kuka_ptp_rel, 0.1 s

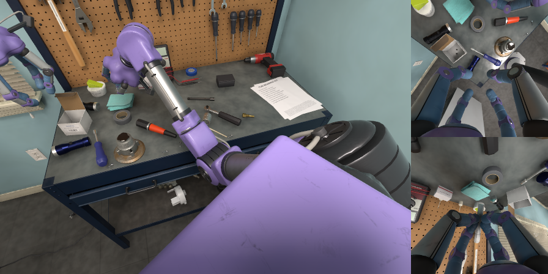R joints 35 8 99 47 -111 -15, 769 -289 1088, 68 6 -73, 42 79 45, 6, tips 0 -13 176, 15 5 177, 3 13 176, -14 -5 176. L joints 88 -20 21 61 -139 134, 745 -42 1182, -3 -14 -99, -53 -84 13, 54, tips 0 37 179, 36 0 179, 0 -36 179, -37 0 179. Camera 75 -55 1526, 46 -46 -76, -71 -71 0

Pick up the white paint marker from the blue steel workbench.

R: PTP_REL {A1 -0.40, A2 -0.40, A3 0.63, A4 0.66, A5 0.31, A6 -3.98}
R: GRIP(0.2)
L: PTP_REL {A1 -2.37, A2 1.11, A3 3.24, A4 3.42, A5 -0.37, A6 -1.33}
L: GRIP(53.8)
